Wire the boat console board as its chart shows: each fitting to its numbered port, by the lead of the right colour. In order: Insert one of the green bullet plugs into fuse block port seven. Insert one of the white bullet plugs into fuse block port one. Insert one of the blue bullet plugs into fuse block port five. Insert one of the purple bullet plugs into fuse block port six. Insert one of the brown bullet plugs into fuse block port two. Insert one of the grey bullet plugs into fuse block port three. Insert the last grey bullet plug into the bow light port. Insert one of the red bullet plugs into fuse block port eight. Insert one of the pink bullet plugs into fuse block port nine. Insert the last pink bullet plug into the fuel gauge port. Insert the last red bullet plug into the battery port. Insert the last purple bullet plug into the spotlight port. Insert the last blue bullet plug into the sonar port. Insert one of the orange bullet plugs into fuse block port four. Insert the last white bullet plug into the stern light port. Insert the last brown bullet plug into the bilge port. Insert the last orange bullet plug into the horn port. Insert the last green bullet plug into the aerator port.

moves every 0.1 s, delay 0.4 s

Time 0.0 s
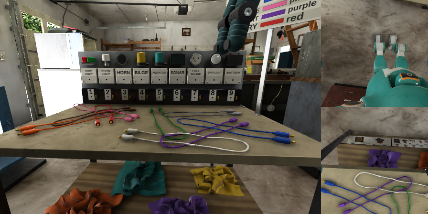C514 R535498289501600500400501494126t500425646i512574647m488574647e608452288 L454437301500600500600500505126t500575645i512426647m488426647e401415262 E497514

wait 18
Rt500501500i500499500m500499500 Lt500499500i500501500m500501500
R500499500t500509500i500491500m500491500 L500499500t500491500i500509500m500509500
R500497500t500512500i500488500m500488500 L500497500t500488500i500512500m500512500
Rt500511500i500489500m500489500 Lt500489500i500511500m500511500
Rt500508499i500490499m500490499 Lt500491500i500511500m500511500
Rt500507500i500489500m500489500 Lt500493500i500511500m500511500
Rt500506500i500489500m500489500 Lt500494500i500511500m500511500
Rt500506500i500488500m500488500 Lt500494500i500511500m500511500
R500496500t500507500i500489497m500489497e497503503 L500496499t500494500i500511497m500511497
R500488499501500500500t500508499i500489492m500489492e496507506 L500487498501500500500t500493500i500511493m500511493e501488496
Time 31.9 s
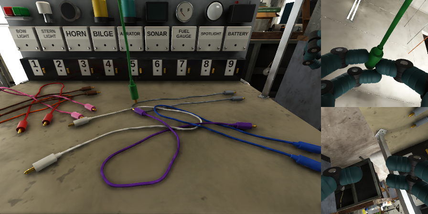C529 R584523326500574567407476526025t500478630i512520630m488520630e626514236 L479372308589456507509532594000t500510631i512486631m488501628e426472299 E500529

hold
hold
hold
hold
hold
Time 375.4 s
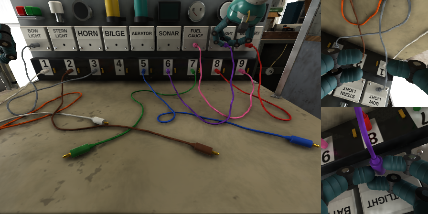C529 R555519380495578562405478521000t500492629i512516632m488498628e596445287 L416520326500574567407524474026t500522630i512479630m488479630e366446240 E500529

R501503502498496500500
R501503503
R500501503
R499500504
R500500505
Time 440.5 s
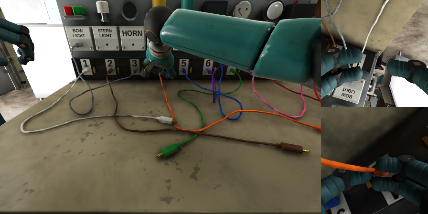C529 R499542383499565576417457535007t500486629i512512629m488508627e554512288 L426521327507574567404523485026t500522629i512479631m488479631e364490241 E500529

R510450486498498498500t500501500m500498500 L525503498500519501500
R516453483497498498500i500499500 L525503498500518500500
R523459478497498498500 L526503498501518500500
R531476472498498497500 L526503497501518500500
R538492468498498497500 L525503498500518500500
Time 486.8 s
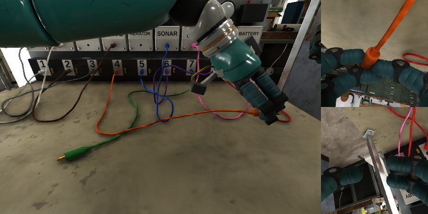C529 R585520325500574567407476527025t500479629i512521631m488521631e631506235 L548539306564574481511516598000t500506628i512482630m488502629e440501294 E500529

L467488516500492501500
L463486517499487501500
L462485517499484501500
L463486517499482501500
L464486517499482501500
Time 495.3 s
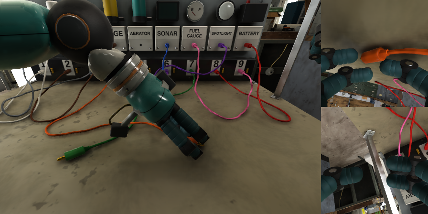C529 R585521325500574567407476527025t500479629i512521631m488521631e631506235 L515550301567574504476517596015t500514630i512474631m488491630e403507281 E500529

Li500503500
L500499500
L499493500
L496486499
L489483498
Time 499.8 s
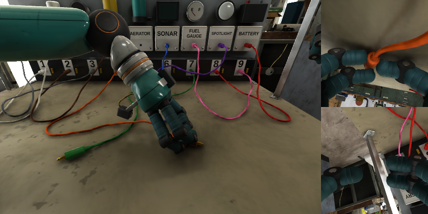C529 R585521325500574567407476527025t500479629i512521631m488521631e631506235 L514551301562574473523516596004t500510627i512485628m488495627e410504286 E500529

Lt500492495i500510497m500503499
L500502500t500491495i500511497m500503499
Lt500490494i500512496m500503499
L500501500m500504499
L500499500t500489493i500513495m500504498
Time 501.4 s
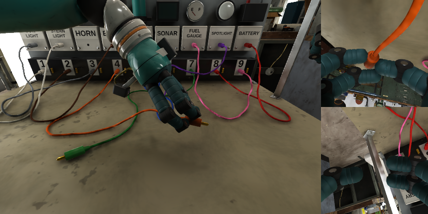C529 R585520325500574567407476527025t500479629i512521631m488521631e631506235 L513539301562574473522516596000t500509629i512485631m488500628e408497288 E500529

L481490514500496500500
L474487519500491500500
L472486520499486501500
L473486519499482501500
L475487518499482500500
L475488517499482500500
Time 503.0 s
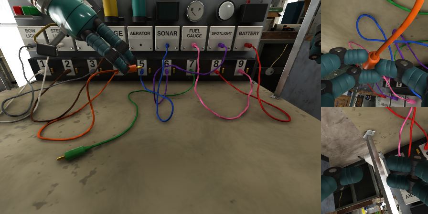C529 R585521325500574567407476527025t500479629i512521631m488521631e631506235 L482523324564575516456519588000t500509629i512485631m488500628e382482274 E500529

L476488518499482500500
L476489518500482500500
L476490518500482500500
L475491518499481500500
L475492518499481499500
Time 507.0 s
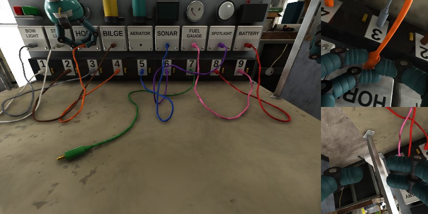C529 R585520325500574567407476527025t500479629i512521631m488521631e631506235 L435519382504585552405519475000t500509630i512486631m488501628e397477287 E500529

Lt500487491i500515492m500507495
L500499503t500496498i500506498m500502499
L500500501t500501500i500499500m500499500
L500500500t500502500i500498500m500497500
L500500499501499499500t500504500i500496500m500496500
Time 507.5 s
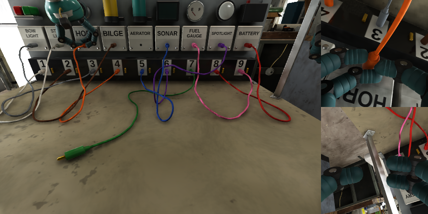C529 R585520325500574567407476527025t500479629i512521631m488521631e631506235 L435519382504585552405519475000t500509629i512486631m488502628e397477287 E500529

L500501497506495497500t500504500i500495500m500495500
L500502495511492495500t500505500m500487501
L500502494513491493500i500499500m500488502
L501502494514491493500t500494500i500505500m500500503e483508485
L501502494514490493500t500493500m500503502
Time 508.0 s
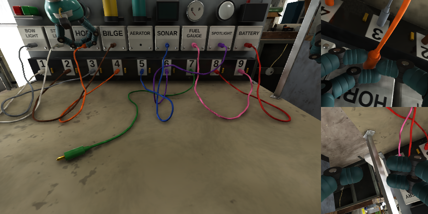C529 R585520325500574567407476527025t500479629i512521631m488521631e631506235 L435519382504585553405520475002t500511630i512484631m488500628e396477287 E500529

L501502494513491494500i500506500
L500502497508495496500t500495500i500506500m500504500
Li500506500
Lt500497500i500506500
L501500501t500502500i500503500
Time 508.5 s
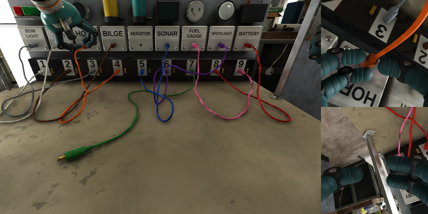C529 R585521325500574567407476527025t500479629i512521631m488521631e631506235 L436519380502569572414538466006t500511630i512484631m488492631e388482279 E500529

L501500503t500498497i500503497m500503498
L501500505t500496497i500504497m500504498
L500499508i500503498
L500498510m500502499
L500497512t500496499
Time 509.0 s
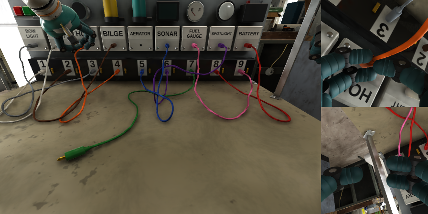C529 R585521325500574567407476527025t500479629i512521631m488521631e631506235 L436520379501564577417543465000t500508630i512490632m488496631e386484277 E500529

L501498514
L501499512
hold
hold
hold
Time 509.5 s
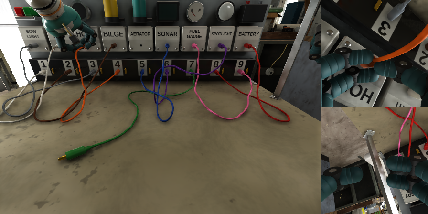C529 R585520325500574568407476527025t500479629i512521631m488521631e631506235 L436519381501564576417543465000t500508628i512491630m488498630e387484279 E500529

R491503500500499500500 L500500505t500496500i500501500m500499500
R480504497500497500500 L500500501t500503501i500496501m500492501
R470504494500492500500 L501501500t500511502i500491501m500484501
R465504491500487499500 L501500499t500513501i500489501m500483501
R465505491500484499500 L500493494i500489501m500485501
R467504492500482500500 L499485488i500494500m500490501
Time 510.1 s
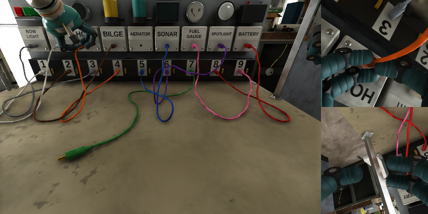C529 R583521325499574568407475526025t500479629i512521631m488521631e631506235 L435519381501564577417543465000t500509628i512491630m488498630e388484279 E500529

R469504492500481500500 L497478479499501501500i500498500m500496500
R470504492500481500500e497503505 L494476470498501502500m500499500
R470503493500481500500e496504507 L488481462497502503500m500501500
R469504493500481499500 L483490457496504504500
R469503493501482499500 L480499454496505504500e473477465
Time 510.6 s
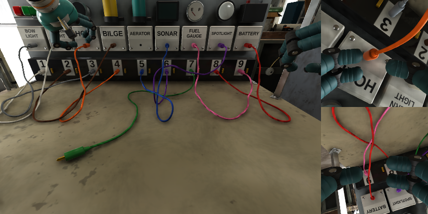C529 R564523320482574565403477500025t500479629i512521631m488521631e629507239 L435515377501564577416543466025t500521629i512479630m488479631e386482277 E500529

R469504492500482500500 L479508453495504504500
R470504492500481500500 L480514454495504505500
R470505493500481500500 L480517455496504505500
R469504494501482500500 L481517456496504504500
R469503493501482500500 L482516458496504504500
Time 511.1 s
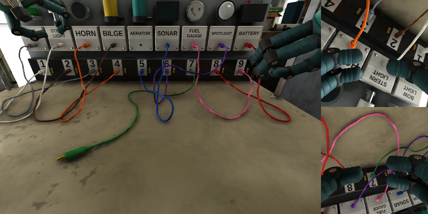C529 R549525316464574557407478470025t500479629i512521631m488521631e627509243 L429508357501568574412536468026t500522629i512479631m488479631e373472264 E500529

R469503493500481500500 L485513464497503503500
R469504493500481499500e484507520 L488510472498502502500
R469504493501481499500 L493506485
R469504493501481500500 L497503495
R469504494501482500500
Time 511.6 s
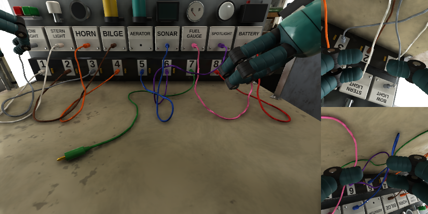C529 R530528311445574540425479437025t500479629i512521631m488521631e623510251 L417518331500573568407525473026t500522629i512479631m488479631e364460244 E500529

R468504493500482500500
R468504493500481500500
R468504493501481500500
R468503493501482500500
R469503493501482500500
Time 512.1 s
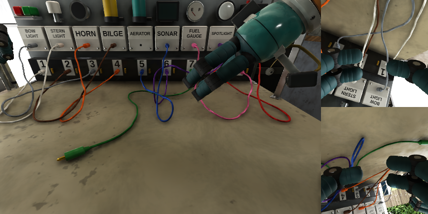C529 R513530307436574520452480415025t500479629i512521631m488521631e613513262 L415520325500574567407524474026t500522629i512479631m488479631e363455237 E500529

R469504493501481500500
R468504493501482500500
R468504493501482500500
R468504493500482500500
R467504493500482500500
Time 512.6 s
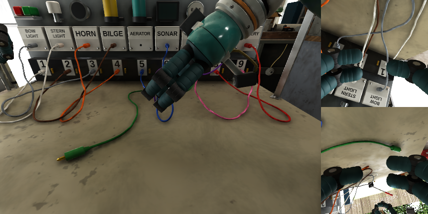C529 R496532303433574497484482403025t500479629i512521631m488521631e600514273 L415520325500574567407524474026t500522629i512479631m488479631e363455237 E500529

R466505492501482501500
R464510492501485501500
R464515492501489500500
R475519494501494500500
R489519497
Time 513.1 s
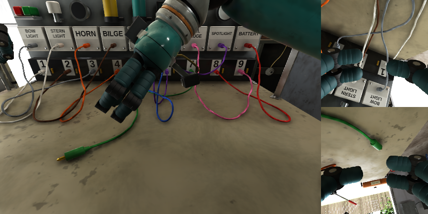C529 R478534298438574475518482403025t500479629i512521631m488521631e581513283 L415520325500574567407524474026t500522629i512479631m488479631e363455237 E500529

R497513499500500500500
hold
L500500500
hold
R501502500
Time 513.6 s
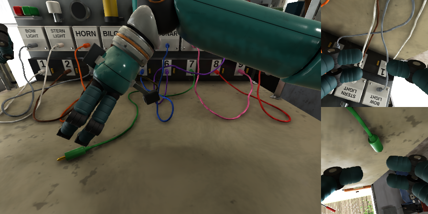C529 R465543295442574466532483407025t500479629i512521631m488521631e566515286 L415520325500574567407524474026t500522629i512479631m488479631e363455237 E500529

R500510497
R500519494
R499520495
R498516498
R498509499
R499503499
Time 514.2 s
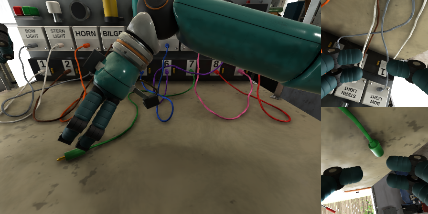C529 R465545295442574467532483407025t500479629i512521631m488521631e566516285 L415520325500574567407524474026t500522629i512479631m488479631e363455237 E500529

R500502500
Rt500503500i500497501m500496500
Rt500504500i500496501m500495500
Rm500495500
Rt500504500i500496501m500495500
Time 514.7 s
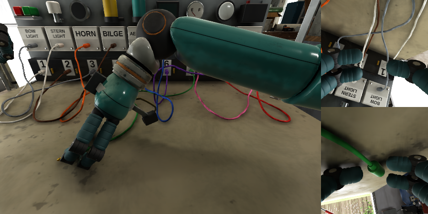C529 R465552293442574466532483407025t500479629i512520630m488521631e566519283 L415520325500574567407524474026t500522629i512479631m488479631e363455237 E500529

Ri500496501m500495500
Rt500503500i500496501m500495500
Rt500503500i500495501m500495500
Rt500503500m500495500
Rt500504500i500495500m500495500
Rt500499500i500495500m500495500
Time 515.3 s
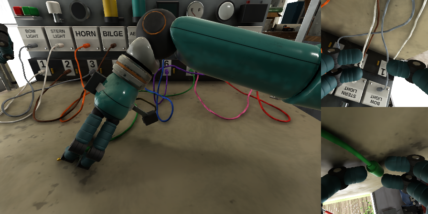C529 R465552293442574466532483407016t500484630i512519630m488514631e566519283 L415520325500574567407524474026t500522629i512479631m488479631e363455237 E500529

Ri500495500m500494499
Rt500498499i500495500m500495500
hold
Ri500495500
hold
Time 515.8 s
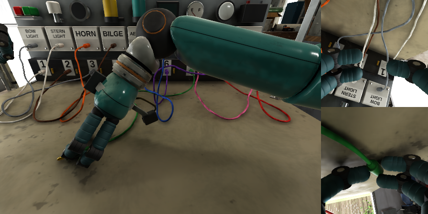C529 R465551293442574466532483407008t500486630i512515630m488509631e566519283 L415520325500574567407524474026t500522629i512479631m488479631e363455237 E500529

Ri500495501
hold
Rt500502500i500500501
Rt500508496i500495498m500495497
Rt500515491i500490494m500489493
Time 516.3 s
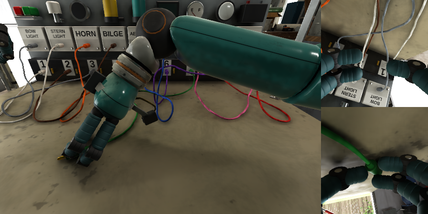C529 R465551293442574466532483407007t500484630i512512630m488504630e566519283 L415520325500574567407524474026t500522629i512479631m488479631e363455237 E500529

Rt500518488i500486491m500486490
Rt500516489i500484491m500490493
Rt500516489i500482491m500492495
hold
R501502500t500516489
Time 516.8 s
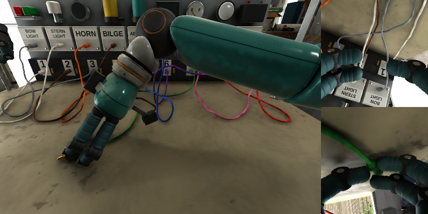C529 R465551293442574466532483407002t500487629i512512630m488500628e566519283 L415520325500574567407524474026t500522629i512479631m488479631e363455237 E500529

Rt500517489
hold
Ri500481490m500492494
R501501499
R501499499
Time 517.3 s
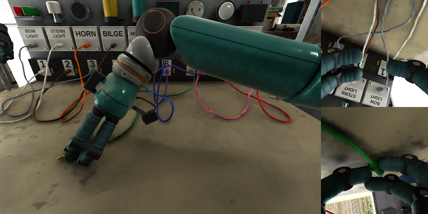C529 R465551293442574467532483407000t500488629i512513630m488496627e566519283 L415520325500574567407524474026t500522629i512479631m488479631e363455237 E500529

R500494499
R500486500i500479488
R500479500t500513491i500481489m500494495
R500476500t500509494i500484491m500497497
R500477500t500507496i500486493m500499499
R500486500
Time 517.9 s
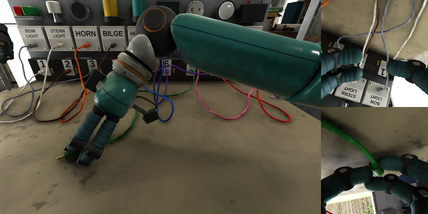C529 R465550293442574466532483407000t500489629i512514632m488496628e566519283 L415520325500574567407524474026t500522629i512479631m488479631e363455237 E500529

Rt500507496
hold
R500500500
hold
hold
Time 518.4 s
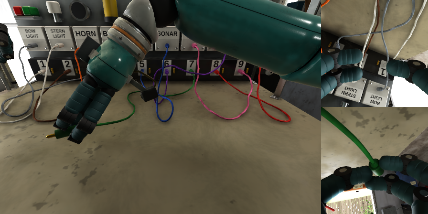C529 R465540293442574467532483407000t500489630i512513632m488496628e566515286 L415520325500574567407524474026t500522629i512479631m488479631e363455237 E500529

R499500500
hold
hold
hold
R503494511500503500500
R506487522499507500500
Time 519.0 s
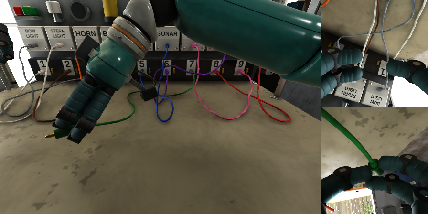C529 R465540293442574467532483407000t500489630i512513632m488497629e566515286 L415520325500574567407524474026t500522629i512479631m488479631e363455237 E500529

R507485525499513500500
R507487523498517499500
R507488522497518499500
R506487520497519499500
R505488520498519499500
R506488520498519500500
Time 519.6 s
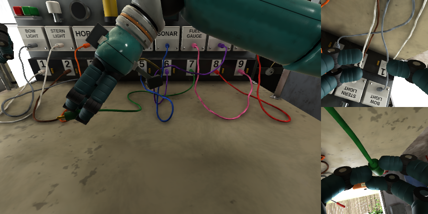C529 R466535300438574472522482404000t500489630i512513632m488497629e568512287 L415520325500574567407524474026t500522629i512479631m488479631e363455237 E500529

R506488520498519500500
R506488520498519500500
R505488520497518500500
R505489520497518500500
R505489520498519500500t500507496i500486492
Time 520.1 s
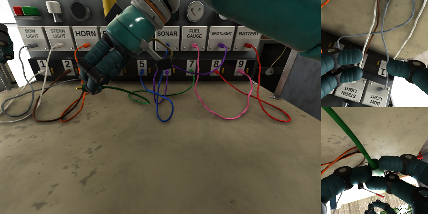C529 R470529312433574492487478403000t500489630i512513632m488497629e572510288 L415520325500574567407524474026t500522629i512479631m488479631e363455237 E500529

R505488520498519501500
R505488519498519501500
R506489520497519501500
R505489520498518501500
R505489520498518501500
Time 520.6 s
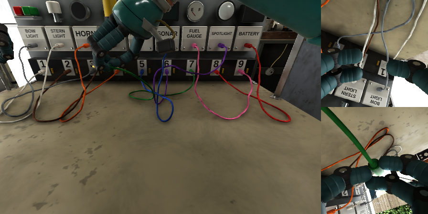C529 R472522324434574512455473415000t500489630i512513632m488497629e574508289 L415520325500574567407524474026t500522629i512479631m488479631e363455237 E500529

R505489520498519501500
R505490521498519501500
R504490521498519502500
R505491521498519502500
R505492521499519502500
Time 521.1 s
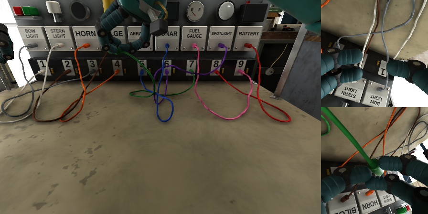C529 R476516335440574531429469437000t500488630i512512632m488497629e573505291 L415520325500574567407524474026t500522629i512479631m488479631e363455237 E500529

R505492522499519502500
R505495522498519502500
R505497522499518502500
R505501522499518502500
R505505522499519502500
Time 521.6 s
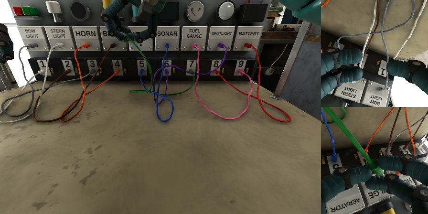C529 R478511347452573548413464467000t500488630i512512632m488497629e568502293 L415520325500574567407524474026t500522629i512479631m488479631e363455237 E500529

R504510522500519502500
R503515522500518502500t500509495i500486491m500497497
R502517527500514502500
R502516533500510501500t500508496i500487492m500498498
R501512530500505500500t500509495i500486491m500497498
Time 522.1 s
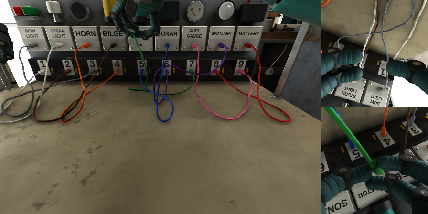C529 R482510360468573560408460500000t500488630i512512632m488497629e560499294 L415520325500574567407524474026t500522629i512479631m488479631e363455237 E500529

R500507522t500510494i500485490m500496497
R500503511t500512492i500483489m500494495
Rt500512493i500484490m500495496
R500500500t500508496i500487492m500498498
hold
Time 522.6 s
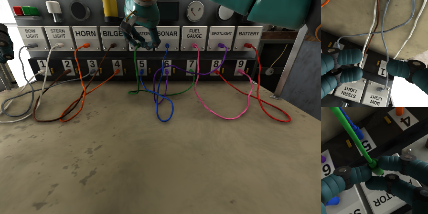C529 R483518375481573566412458521000t500488631i512512632m488497629e552498295 L415520325500574567407524474026t500522629i512479631m488479631e363455237 E500529

R500500501500501500500
R500501503499503500500
R500501505498505500500
R500501505498504500500
R500500505
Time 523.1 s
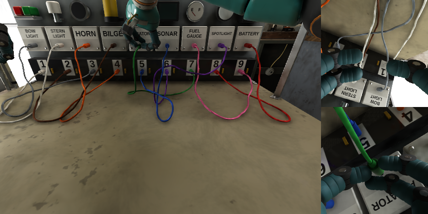C529 R483519378481572566412458520000t500488631i512512631m488496629e551497295 L415520325500574567407524474026t500522629i512479631m488479631e363455237 E500529

R500499505
R500499505
R501500505
R501500506t500510494i500486491m500496497
Rt500512493i500485491m500495496
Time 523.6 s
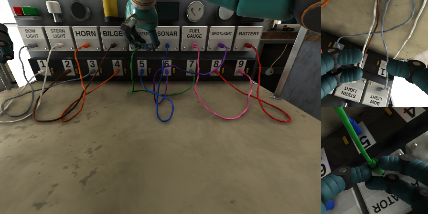C529 R483519380484574565413458526000t500488631i512512631m488496629e547495295 L415520325500574567407524474026t500522629i512479631m488479631e363455237 E500529

Rt500513491i500483490m500494495
Rt500515490i500482489m500493494
Rt500517488i500481487m500492493
R501499503i500480487m500491493
R501499504t500518488
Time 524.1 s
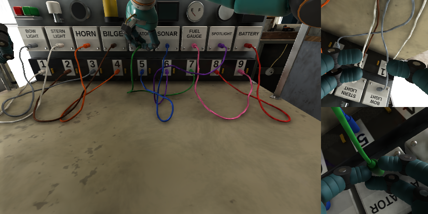C529 R483519382484574565413458526000t500488631i512512631m488496629e546494296 L415520325500574567407524474026t500522629i512479631m488479631e363455237 E500529

R501500505t500514491i500484491m500493495
R501500503t500505497i500494497m500498498
R501500501t500499500i500501500m500501500
Rt500498500i500502500m500503500
R501501499501501501500t500496500i500504500m500504500
